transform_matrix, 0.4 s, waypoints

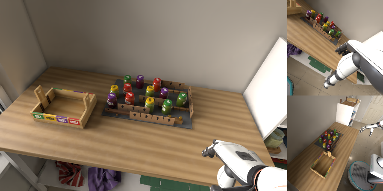R 399 -318 219, 0 0 -100, 100 0 0, 136, tips 21 -16 175, 30 148 177, 6 149 178, -18 150 173, -40 147 146. Base. Camera 162 -82 743, 74 2 -67, 9 -99 7
matrix: 0.001 1.000 0.004 0.399 1.000 -0.001 0.003 -0.318 0.003 0.004 -1.000 0.219; gripper: 0.136; thumb: 0.021 -0.016 0.175; index: 0.030 0.148 0.177; middle: 0.006 0.149 0.178; ring: -0.018 0.150 0.173; little: -0.040 0.147 0.146
base: 0.000 0.000 0.000

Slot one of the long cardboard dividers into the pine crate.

matrix: 0.001 1.000 -0.001 0.400 1.000 -0.001 0.000 -0.317 0.000 -0.001 -1.000 0.218; thumb: 0.021 -0.015 0.175
base: 0.080 0.049 0.000
